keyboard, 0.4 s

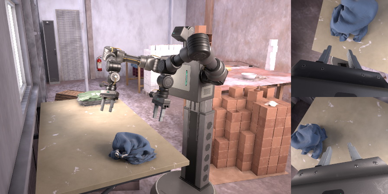R -246 461 1342, -18 86 -48, -93 2 38, 50. L 68 459 1193, -18 98 -11, -51 0 86, 51. Base. Camera 1467, 0 27 96, 100 0 0

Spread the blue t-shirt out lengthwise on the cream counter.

R> d33 f50 s25 i1 q5 L> d25 f50 w5 i3 e7 l6
